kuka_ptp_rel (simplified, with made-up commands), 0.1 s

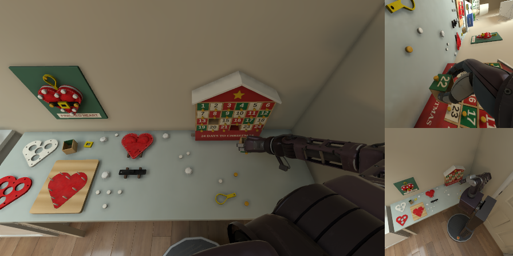R joints -26 75 -17 92 -20 12 30, 370 -419 892, 50 -27 -82, 47 88 0, 41, tips 13 14 105, 20 67 105, 6 67 105, -9 35 47, -18 35 43. Torso joints 808. Base. Head -26 52. Camera 118 -37 1522, 56 -27 -79, -44 -90 0

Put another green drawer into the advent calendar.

PTP_REL {A1 6.25, A2 -0.32, A3 -4.97, A4 -1.64, A5 -2.34, A6 1.45, A7 2.58}
GRIP(26.4)
